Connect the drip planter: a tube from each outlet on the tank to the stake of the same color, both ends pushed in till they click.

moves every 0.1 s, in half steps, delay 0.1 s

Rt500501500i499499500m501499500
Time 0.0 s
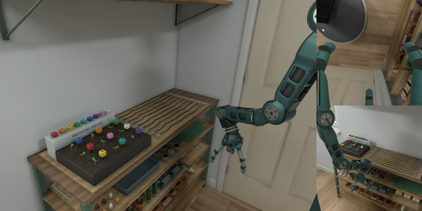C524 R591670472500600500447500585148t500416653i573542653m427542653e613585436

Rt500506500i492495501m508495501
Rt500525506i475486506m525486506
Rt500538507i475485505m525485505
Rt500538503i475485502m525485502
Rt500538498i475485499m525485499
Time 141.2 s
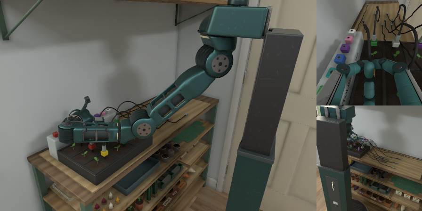C524 R434624475538550578562549439005t500493652i511506649m511494631e487601432

hold
hold
R502526499
R503520501
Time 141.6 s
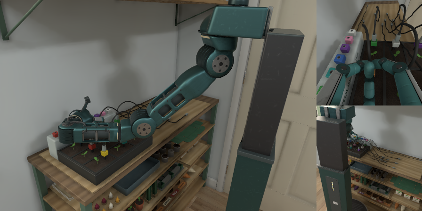C524 R434624475538549578562549439005t500493652i511506649m511494631e486600432

R501512502
R501504502
R502498499
R502492499
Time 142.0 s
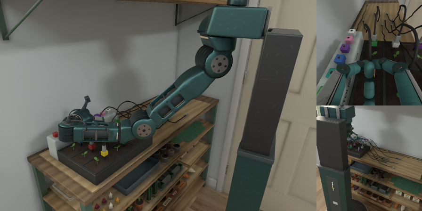C524 R434624475538551577562548438004t500493651i510506648m511494631e487601432

R502492499
R502492499
hold
hold
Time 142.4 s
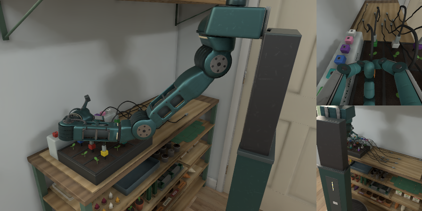C524 R434623475538551577563547438004t500494651i510506648m511494631e488602432

Rt500525482i483490488
Rt500490501i510506498
Rt500481501
Rt500483500i510506498
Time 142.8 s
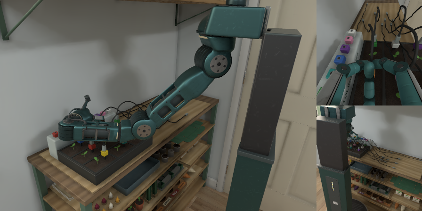C524 R434623475539551577563547438009t500491651i514508647m511494632e488602432

R501500497t500490501i509505502
Rt500504499i502501504
Rt500509498i498499504
Rt500509498i497498504
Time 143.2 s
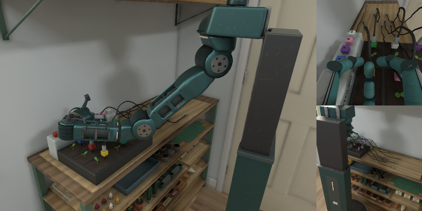C524 R434622475538551577563547438022t500480652i522513649m511494632e487601432

Rt500506498
Rt500503499
Rt500499501
Rt500497503
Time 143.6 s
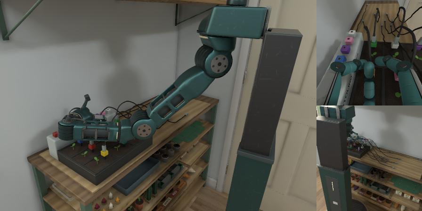C524 R434622475538551577563547438016t500488650i520511652m511494632e487601432

Rt500497502i499499500
Rt500498501
hold
R500498500e500516500
R500500500e500526500
Re500526500
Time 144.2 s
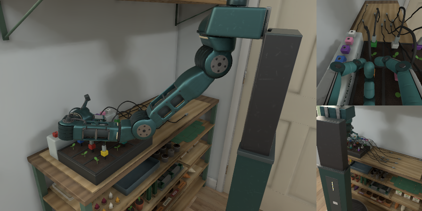C524 R434623475538551577563547438017t500484652i519511652m511494632e487602432

hold
hold
hold
hold
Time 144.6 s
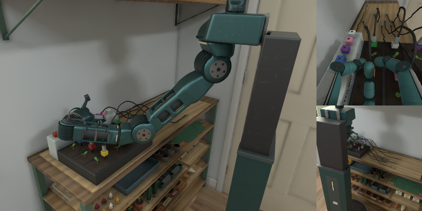C524 R434623475538551577563547438017t500484652i519511652m511494632e487606432

R497498499
R482482492496498506500
R462464487490496513500
R449452508479496524500
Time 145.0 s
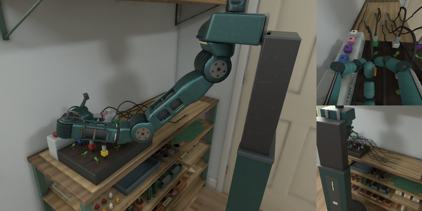C524 R431620474536554576562548437017t500484652i519511652m511494632e486605432

R450450536468496537500
R468458548464496549500
R490470549464492556500
R503476561466490559500
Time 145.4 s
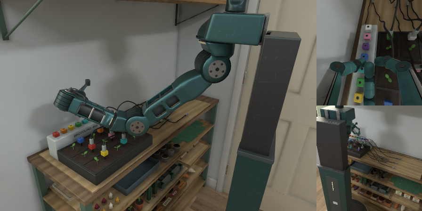C524 R422612479519574564552548429017t500484652i519511652m511494632e482600436

R508476579467490557500
R511480595470492549500
R515490606474494541500
R521504610476496531500
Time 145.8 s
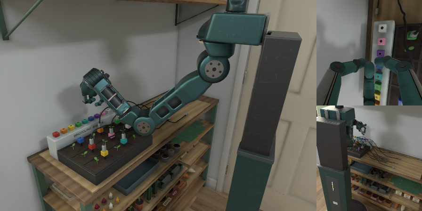C524 R422607497478588542536547419017t500484652i519511652m511494632e489608450

R529516607477496522500
R533530601476498516500
R534542594473500513500
R536552589470500512500
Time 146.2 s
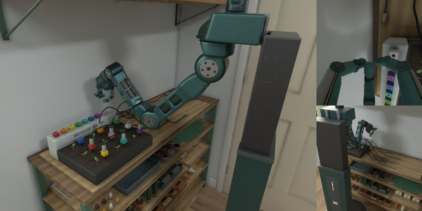C524 R428612519464590524531537412017t500484652i519511652m511494632e497611467

R538564582467500509500
R538576573462502507500
R536582563455502507500
R529588551448504504500
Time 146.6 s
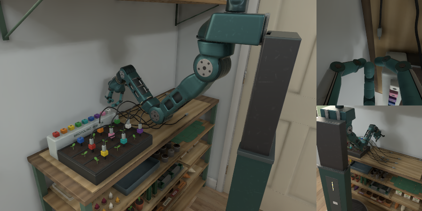C524 R435624534459591504529517406017t500484652i519511652m511494632e506612480

R522588538443504504500
R514572524449504501500
R509552511461504499500
R503526503480502499500
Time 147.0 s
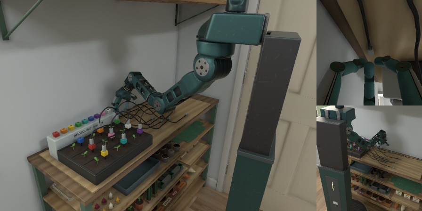C524 R440642542456585470527480406017t500484652i519511652m511494632e509605492

hold
hold
hold
R496502500493504492500
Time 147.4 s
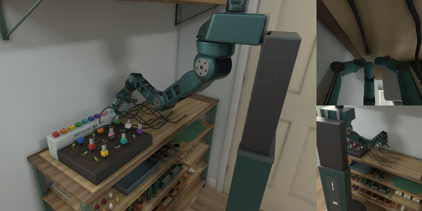C524 R440645542456582463526472408017t500484652i519511652m511494632e509603495

R491506499487506488500
R489510500489504489500
R493518499493502492500
R497520499
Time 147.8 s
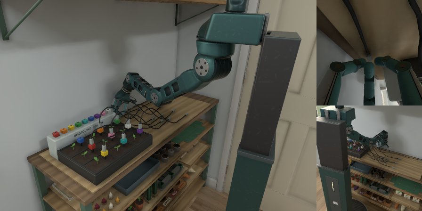C524 R439647542461582458521463409017t500484652i519511652m511494632e506598498

R500518500
R502512499
Rt500500501
hold
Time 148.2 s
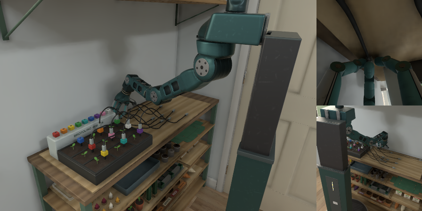C524 R438650542461582457520463410016t500485652i519511652m511494632e505596498

hold
Rt500498501i498499500m501500498
Ri483490494m507496487
Rt500502500i479488487m509495485
Rt500523491i479488486m507496486
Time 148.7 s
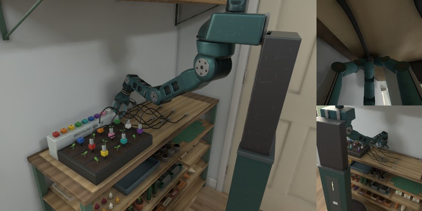C524 R438650542461582458520463409015t500486652i515508651m513493628e505597498

Ri480488485m503498488
Rm501499490
Rt500519490m500500491
Rm499500491
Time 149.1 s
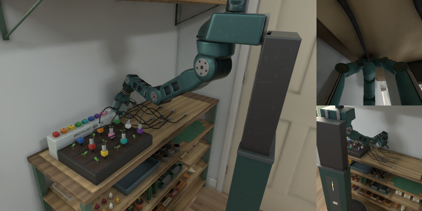C524 R439650542461582458520463409016t500489654i514508650m520489610e505597498

Ri477487484m499501491
hold
hold
R503474490503494490500
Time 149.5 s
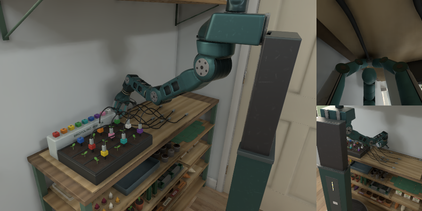C524 R439650542461582458520463409016t500489654i513508650m519489600e505597498

R506442483510488481500
R505414474515482474500
R506404461519478468500
R503402449523478467500
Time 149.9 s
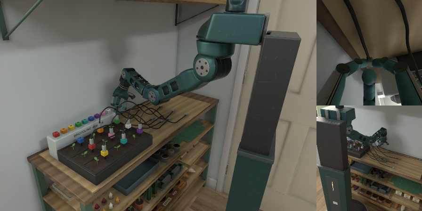C524 R440640539474588461523466409016t500489654i513508650m518489599e502596497

R500408435527476465500
R494420422529476466500
R490430411532476467500
R483442401535476469500
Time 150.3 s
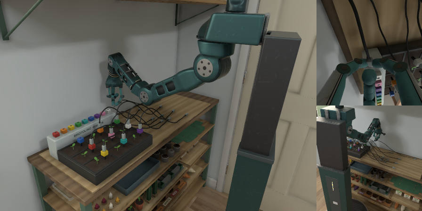C524 R441621526501597477531478408016t500489654i513508650m518489599e491593488

R481454395536476472500
R478468392538478476500
R475480391539480480500
R474490394539482484500
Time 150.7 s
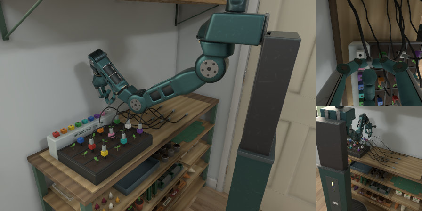C524 R438611506522597506544496410016t500489654i513508650m518489599e482595468

R474496400538482487500
R474504411535484490500
R476508421530486494500
R478512429526488496500
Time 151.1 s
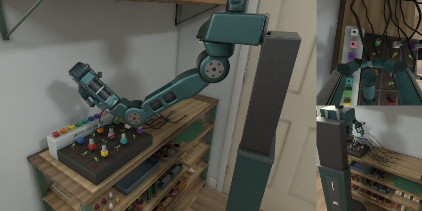C524 R433609487528590533555513417016t500489654i513508650m518489599e480599447

R479514437525490498500
R479516444524490501500
R481516449522490500500
R484514455520490501500
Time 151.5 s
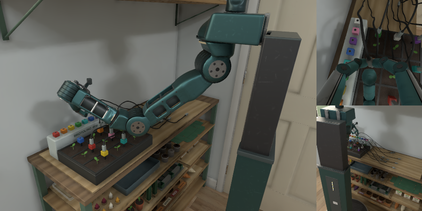C524 R428612472525580555562530428016t500489654i513508650m518489599e483601435

R483514459519492503500
R483516464517492504500
R484516466516494502500
R487514469516494502500
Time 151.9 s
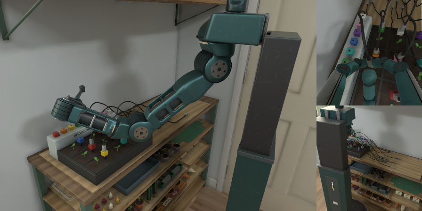C524 R424615463520571567566540437016t500489654i513508650m518489599e485602428

R486514471515494505500
R487516473513492505500
R488514475512494504500
R488514477512494504500
